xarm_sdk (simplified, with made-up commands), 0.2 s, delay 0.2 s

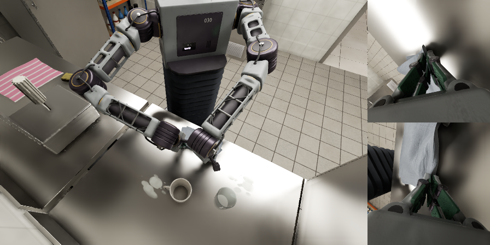R 511 -184 38, -29 28 -91, 67 -62 -40, 4. L 597 -75 33, -15 29 -94, 45 -83 -33, 4. Camera 847 -264 705, -55 15 -82, 24 97 2
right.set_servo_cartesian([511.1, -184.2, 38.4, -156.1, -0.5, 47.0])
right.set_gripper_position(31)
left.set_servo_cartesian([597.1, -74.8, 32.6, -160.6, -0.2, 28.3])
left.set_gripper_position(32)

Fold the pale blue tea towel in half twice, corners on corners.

right.set_servo_cartesian([516.6, -190.5, 40.7, -156.5, -0.6, 47.0])
right.set_gripper_position(236)
left.set_servo_cartesian([601.5, -82.9, 33.7, -160.7, 0.2, 28.4])
left.set_gripper_position(238)
